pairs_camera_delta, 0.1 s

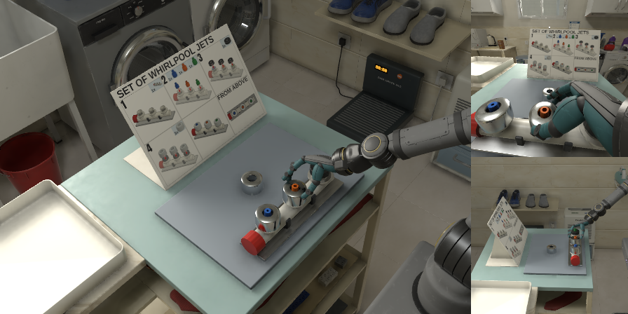R 147 70 1193, -54 79 29, -52 -59 62, 58, tips 14 7 105, 18 78 107, 2 77 105. Base. Camera 1849, -6 -71 -70

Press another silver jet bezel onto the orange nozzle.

position x=-19 y=-41 z=-3 rotation rx=-1.0 ry=-3.7 rz=-2.3 grip=+17 thumb thumb_x=-1 thumb_y=-12 thumb_z=-1 index index_x=+0 index_y=+7 index_z=-2 middle middle_x=+1 middle_y=+11 middle_z=+0
